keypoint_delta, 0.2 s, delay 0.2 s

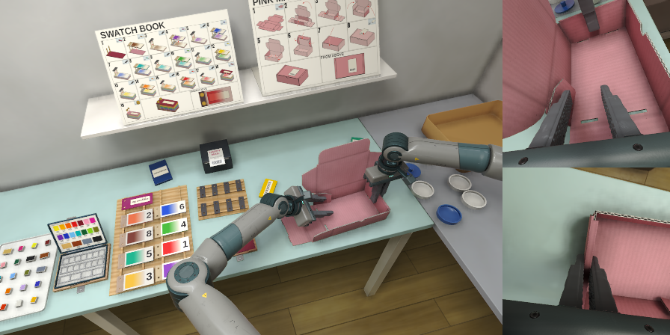R 383 945 667, 1 100 0, -96 1 -28, 8. L 198 946 640, 72 59 36, 30 20 -93, 46. Base. Camera 1763, -5 75 66, 100 7 0

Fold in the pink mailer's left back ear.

R500509501491500496507500501 L477491481491515487501505497 B500500500
